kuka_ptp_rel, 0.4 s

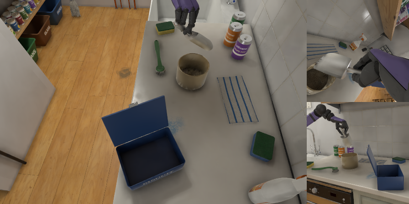R joints -46 40 90 66 -73 -63, 536 389 282, 24 -3 -97, 81 56 18, 10, tips 15 34 122, 24 59 122, 7 59 122, -8 29 64, -17 31 57. Torso joints 522. Base. Camera 1107 345 710, -53 -7 -85, -10 99 -3

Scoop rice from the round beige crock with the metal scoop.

PTP_REL {A1 0.21, A2 10.17, A3 -14.23, A4 2.33, A5 1.54, A6 -15.62}
GRIP(0.0)
